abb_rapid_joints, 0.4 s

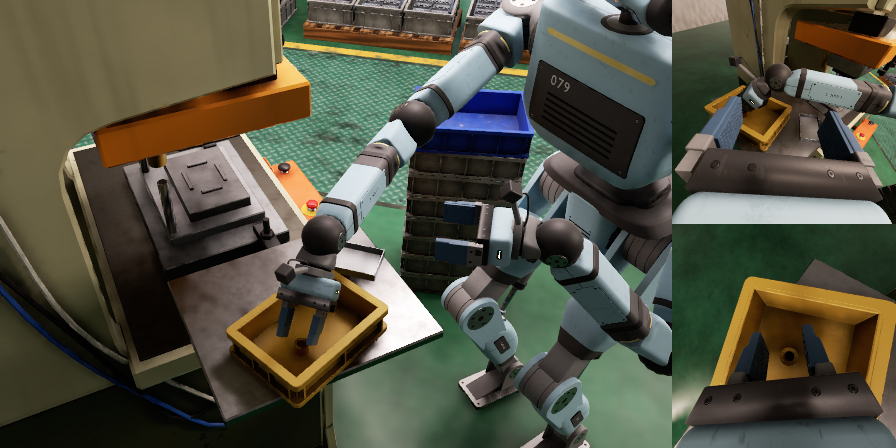R joints 72 -12 -57 28 -124 43 -8, 873 124 1086, 56 48 -67, 65 -76 0, 44. L joints 26 18 -10 119 -126 55 -17, 620 179 1255, 71 -70 -7, -70 -71 -6, 94. Torso joints 410. Camera 1164 782 1940, -37 -67 -65, -87 49 0
T_ROB_R: MoveAbsJ [72.1,-12.5,-56.7,28.1,-124.5,42.8,-8.5], vmax, fine, tool0;
T_ROB_R: g_MoveTo 43.5;
T_ROB_L: MoveAbsJ [26.4,18.1,-9.9,119.0,-126.1,55.1,-17.4], vmax, fine, tool0;
T_ROB_L: g_MoveTo 94.0;
Set_torso [410.5];

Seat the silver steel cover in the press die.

T_ROB_R: MoveAbsJ [69.2,-1.6,-56.1,52.3,-130.1,53.8,2.4], vmax, fine, tool0;
T_ROB_R: g_MoveTo 38.5;
